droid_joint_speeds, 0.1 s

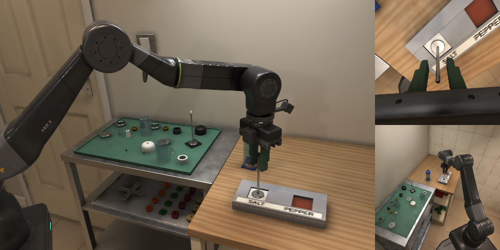R joints 5 59 43 0 78 -13, 738 -129 130, 0 0 -100, 14 -99 0, 28. Torso joints 475. Base. Camera 312 -745 603, 32 85 -43, 92 -38 -7

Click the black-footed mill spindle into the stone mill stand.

[0.00, -0.07, -0.08, 0.00, 0.15, 0.00, 0.74, 0.000, 0.000, 0.000, 0.00]
